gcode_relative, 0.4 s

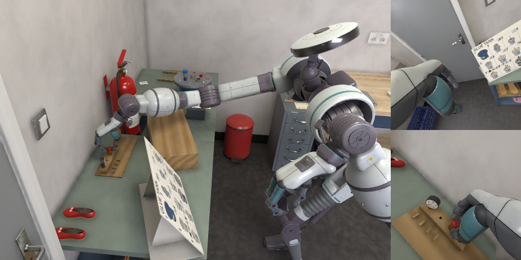R 1032 -86 68, 0 0 -100, 99 12 0, 24, tips 21 36 153, 34 79 154, 9 80 155. L 417 593 383, 0 0 -100, -97 -26 0, 40, tips 21 -27 153, 30 -88 155, 6 -88 154. Base. Camera 721 1152 1006, -8 -83 -56, -100 7 3

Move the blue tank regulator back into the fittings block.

T1 G91 G1 X-15.9 Y-19.9 Z43.4 A0.0 B0.0 C-1.0 S32.9
T1 M100 (thumb) -0.1 -4.9 -0.1
T1 M100 (index) -0.9 7.1 0.0
T1 M100 (middle) 0.0 5.9 -0.7
T2 G91 G1 X0.0 Y0.0 Z0.0 A0.0 B0.0 C0.0 S40.6
